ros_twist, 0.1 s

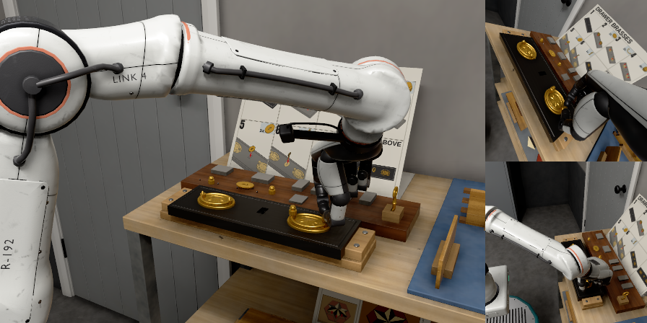R 563 -203 59, 0 1 -100, 85 53 0, 0, tips 24 52 155, 27 79 157, 10 63 101, -14 58 91, -31 57 82. Base. Camera -158 -458 471, 80 47 -37, 50 -87 -3

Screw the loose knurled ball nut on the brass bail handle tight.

twist: {linear: {x: 0.000, y: 0.000, z: 0.000}, angular: {x: 0.00, y: 0.00, z: 0.00}}
gripper: {position: 0.001}
thumb: {thumb_x: -0.003, thumb_y: -0.051, thumb_z: 0.012}
index: {index_x: -0.008, index_y: 0.049, index_z: 0.012}
middle: {middle_x: 0.000, middle_y: 0.000, middle_z: 0.000}
ring: {ring_x: 0.000, ring_y: 0.000, ring_z: 0.000}
little: {little_x: 0.000, little_y: 0.000, little_z: 0.000}
cmd_vel: {linear: {x: 0.000, y: 0.000}, angular: {z: 0.00}}
